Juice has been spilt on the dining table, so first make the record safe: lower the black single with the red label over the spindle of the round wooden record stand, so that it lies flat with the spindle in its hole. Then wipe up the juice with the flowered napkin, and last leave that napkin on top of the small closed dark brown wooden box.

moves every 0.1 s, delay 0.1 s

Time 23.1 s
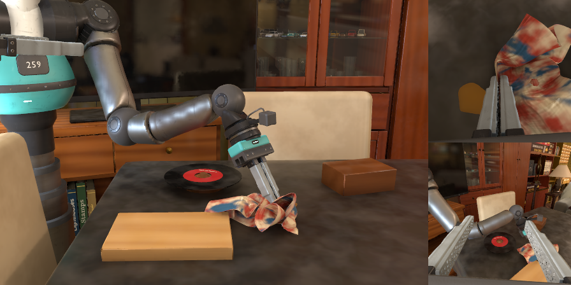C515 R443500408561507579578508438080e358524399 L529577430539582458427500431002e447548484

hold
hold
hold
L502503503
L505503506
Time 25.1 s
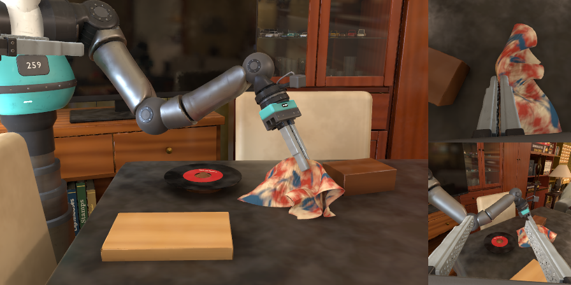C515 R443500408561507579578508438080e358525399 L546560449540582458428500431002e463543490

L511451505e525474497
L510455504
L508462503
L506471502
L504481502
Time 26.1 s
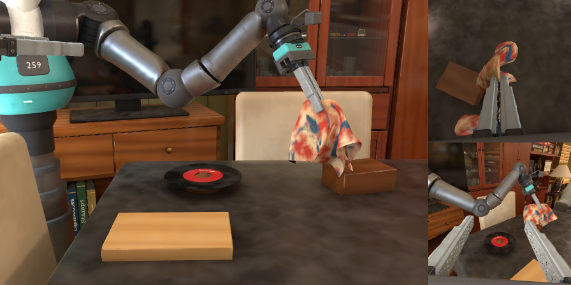C515 R443500408561507579578509438080e358525399 L552533452540582458428500431002e477526487

hold
hold
hold
hold
hold
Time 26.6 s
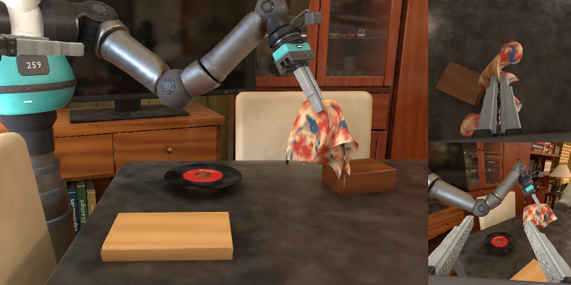C515 R443500408561507579578509438080e358525399 L552533452540582458428500431002e477526487

hold
hold
hold
hold
hold
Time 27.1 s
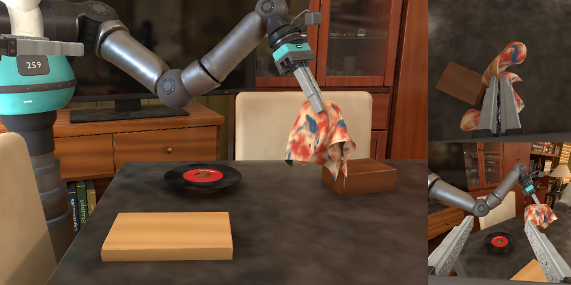C515 R443500408561507579578509438080e358525399 L552533452540582458428500431002e477526487

hold
hold
hold
L505499504500497500500
L511499507500494500500
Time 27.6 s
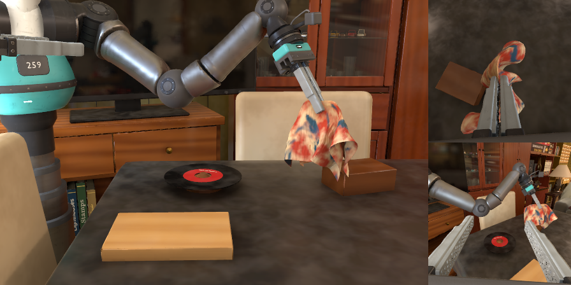C515 R443500408561507579578509438080e358525399 L552533452540582459428500431002e477526487

L518499511500491499500
L523498514499488498500
L527497518499485498500e505490498
L530497519499483498500e504486493
L530498519499482498500e504485493
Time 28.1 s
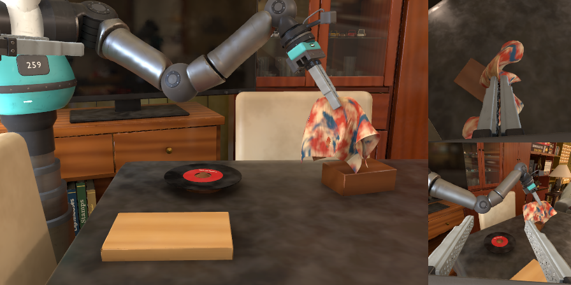C515 R443500408561507579578508438080e358525399 L565532460550580468447500415002e480521486

L529500519500483498500e506486498
L526504518500485498500e505489500
L522509515500486498500e502492498
L515517510499489498500e498499495
L509524506499492499500e495504494
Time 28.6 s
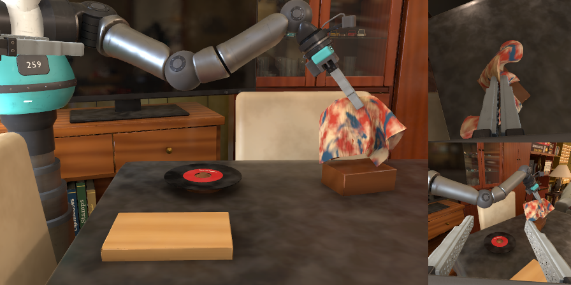C515 R443500408561507579578508438080e358524399 L577534468559579482470500405002e482516486

L504530503500494499500e492507491
L501532501500495499500e490508490
L499533500500496500500e491508493
L500530501500497500500e494509498
L500525500e496508501
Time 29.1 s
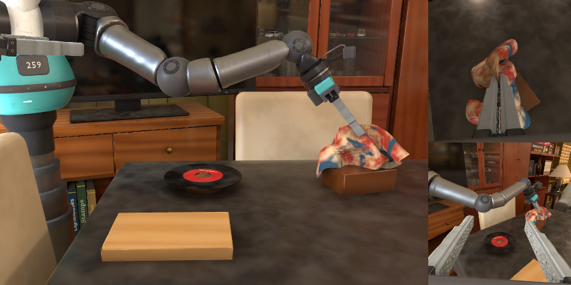C515 R443500408561507579578508438080e358524399 L579551470561578487479500402002e478519482

L499519500e496505499
L500512500e497501497
L500507500e499499497
L500503499
hold
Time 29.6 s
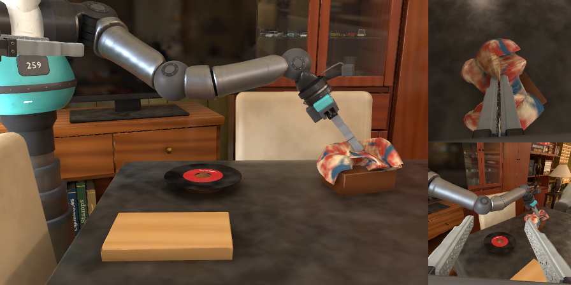C515 R443500408561507579578509438080e358525399 L579558470561578487480500402002e476521481

hold
hold
hold
hold
hold
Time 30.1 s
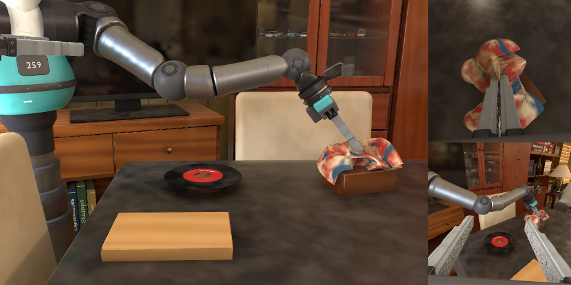C515 R443500408561507579578508438080e358525399 L579558469561578487480500402002e476521481

L500500501500499500533
hold
hold
hold
hold
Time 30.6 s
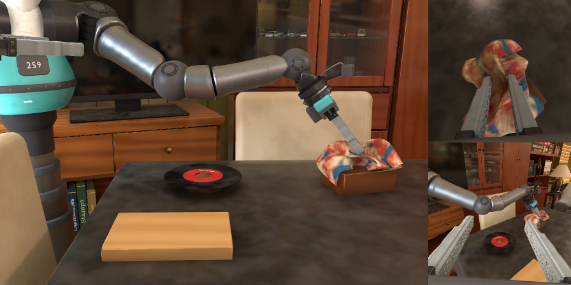C515 R443500408561507579578509438080e358525399 L579558470561578488481500402034e476521481

hold
L500497499
L500492500
L500484500
L499476500
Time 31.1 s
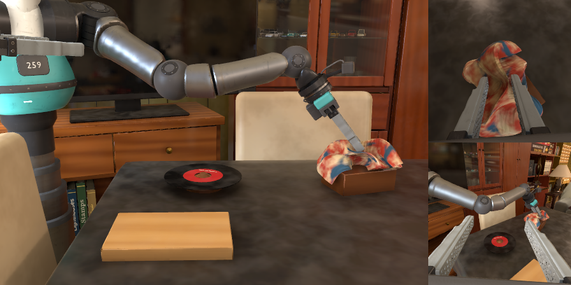C515 R443500408561507579578509438080e358525399 L579555470561578488481500402035e476520480

L496469500500500500512
L492463502
L488462503501500500536
L485463503
L486469502500500500524
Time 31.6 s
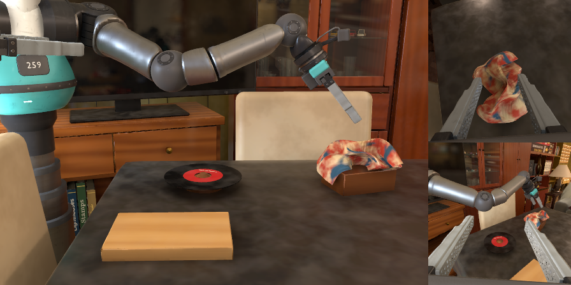C515 R443500408561507579578508438080e358525399 L575538470561578488481500402060e475515476

L489478503
L493487502
hold
L499499500
hold
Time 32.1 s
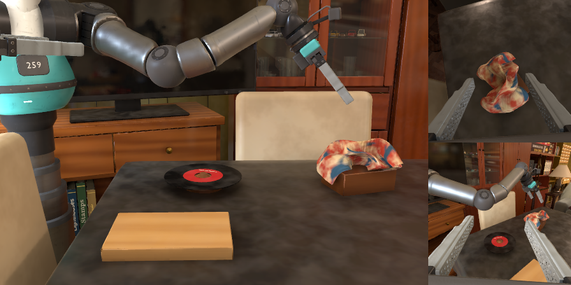C515 R443500408561507579578508438080e358525399 L570530471561578488481500402079e473513473

hold
hold
hold
hold
hold
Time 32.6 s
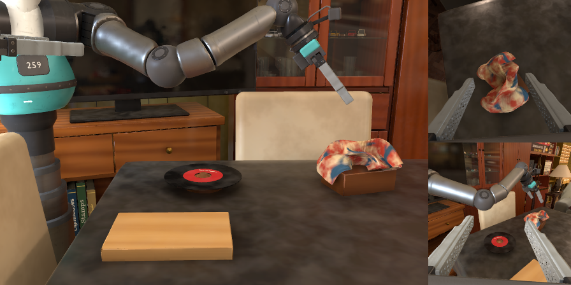C515 R443500408561507579578509438080e358525399 L570530471561578488481500402079e473513473

hold
hold
hold
hold
hold
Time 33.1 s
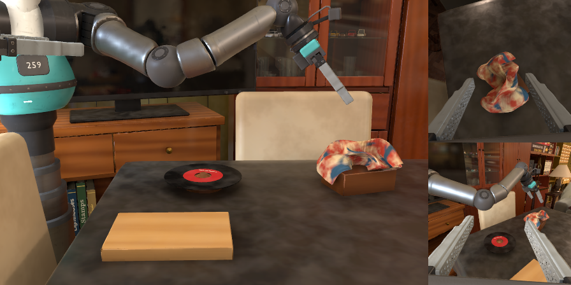C515 R443500408561507579578509438080e358525399 L570530471561578488481500402079e473513473

hold
hold
hold
hold
hold
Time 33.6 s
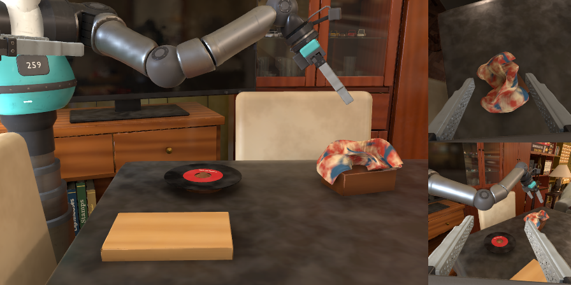C515 R443500408561507579578509438080e358525399 L570530471561578488481500402079e473513473

done
